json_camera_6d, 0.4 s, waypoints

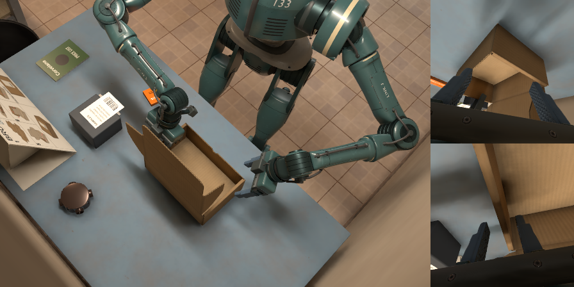R -174 6 1412, -30 58 76, 70 68 -24, 42. L 83 101 1325, -60 23 76, -29 82 -49, 90. Base. Camera 1359, 9 -44 -89
{"right": {"position": [-0.174, 0.006, 1.412], "rotation": [0.648, -0.456, 0.610, 0.698, 0.675, -0.237], "gripper": 0.042}, "left": {"position": [0.083, 0.101, 1.325], "rotation": [0.741, 0.517, 0.429, -0.293, 0.823, -0.486], "gripper": 0.090}, "base": [0.000, 0.000, 0.000]}

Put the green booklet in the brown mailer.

{"right": {"position": [-0.203, -0.088, 1.361], "rotation": [0.661, -0.502, 0.558, 0.705, 0.671, -0.231], "gripper": 0.100}, "left": {"position": [0.052, 0.144, 1.333], "rotation": [0.574, 0.793, 0.206, -0.701, 0.606, -0.377], "gripper": 0.100}, "base": [0.000, 0.000, 0.000]}
